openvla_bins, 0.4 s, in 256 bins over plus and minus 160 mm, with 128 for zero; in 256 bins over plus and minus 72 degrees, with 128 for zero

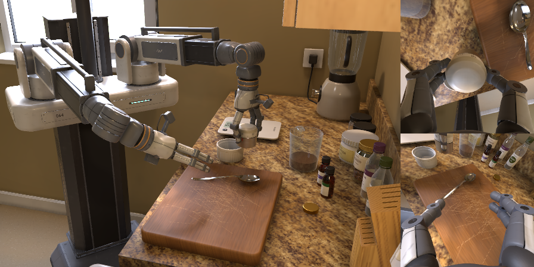R -16 70 1027, 73 37 57, 59 8 -80, 84, tips 0 -51 146, 12 50 147, -12 50 147. L 137 5 1227, 0 92 40, -68 30 -67, 53, tips 0 35 145, 12 -36 146, -12 -35 146. Camera 606, 0 -92 -40

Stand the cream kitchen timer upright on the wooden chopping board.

132 146 128 145 151 129 170 128 128 128 128 128 128 128 128 128 112 158 63 128 121 125 78 128 128 128 128 128 128 128 128 128
